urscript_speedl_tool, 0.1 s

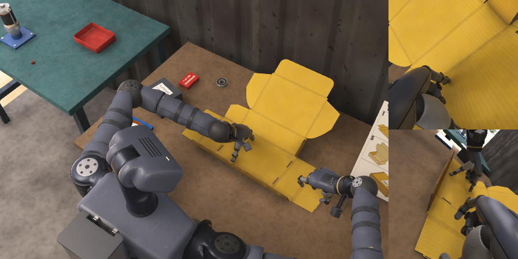R 256 1323 800, -15 97 19, -72 -24 65, 42, tips 15 8 117, 15 85 118, 6 44 74, -10 40 66, -21 39 59. L 51 1357 1019, 1 100 0, -65 1 -76, 69, tips 15 10 124, 15 -104 124, 7 -43 74, -9 -40 66, -21 -39 59. Base. Camera 1370, -7 77 64, 100 9 0

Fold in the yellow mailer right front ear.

speedl(in_tool([0.197, -0.045, 0.016, 0.05, 0.09, -0.06]), a=5) # right
rq_move(143) # right
set_thumb([0.000, 0.000, 0.000]) # right
set_index([0.000, 0.000, 0.000]) # right
set_middle([0.000, 0.000, 0.000]) # right
set_ring([0.000, 0.000, 0.000]) # right
set_little([0.000, 0.000, 0.000]) # right
speedl(in_tool([0.000, 0.000, 0.000, 0.00, 0.00, 0.00]), a=5) # left
rq_move(111) # left
set_thumb([0.000, 0.000, 0.000]) # left
set_index([0.000, 0.000, 0.000]) # left
set_middle([0.000, 0.000, 0.000]) # left
set_ring([0.000, 0.000, 0.000]) # left
set_little([0.000, 0.000, 0.000]) # left
set_base([0.000, 0.000, 0.00])
